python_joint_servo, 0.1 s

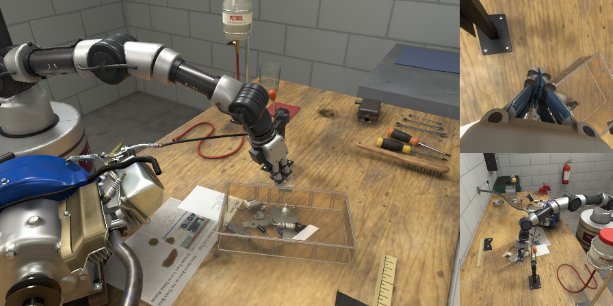R joints 29 73 36 19 54 118, 715 -308 64, 40 8 -92, 39 -92 9, 0. Torso joints 100. Camera 438 -1006 637, 16 82 -55, 98 -19 -1
arm.servo_j([0.513, 1.274, 0.631, 0.332, 0.942, 2.058])
arm.gripper.move(0.000)
torso.move(0.100)

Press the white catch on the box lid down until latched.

arm.servo_j([0.521, 1.285, 0.619, 0.333, 0.945, 2.051])
